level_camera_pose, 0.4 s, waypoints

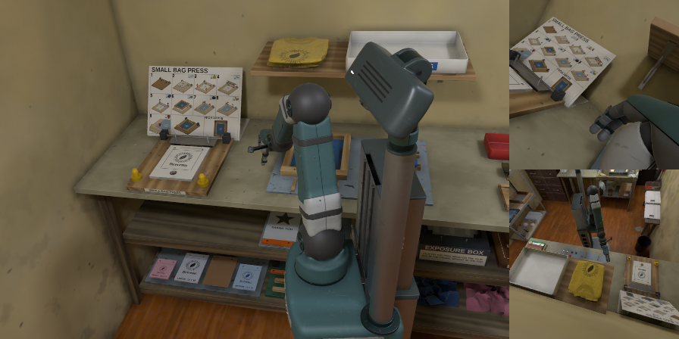R -37 882 1369, -22 92 31, -3 -33 94, 65, tips 15 7 124, 21 87 125, 4 87 125. Base. Camera 1004, -4 57 82, 100 7 0
R491720592478592531497467594065t500500500i500500500m500500500 B500500500

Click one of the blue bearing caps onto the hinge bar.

R491720592478592531497467594066 B417502474
